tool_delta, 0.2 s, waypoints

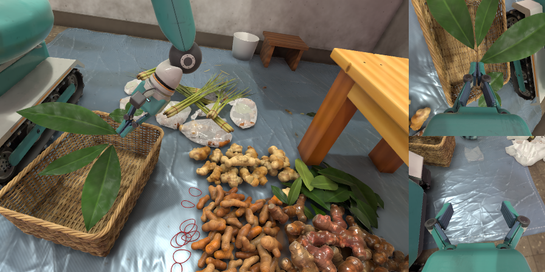R -663 381 137, 78 62 -11, -9 -5 -99, 96. L -142 398 451, -56 80 -22, -79 -45 42, 1. Camera 587, 9 65 75, 99 -14 0

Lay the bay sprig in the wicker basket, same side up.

R500500500500500500500 L485484529500499500499
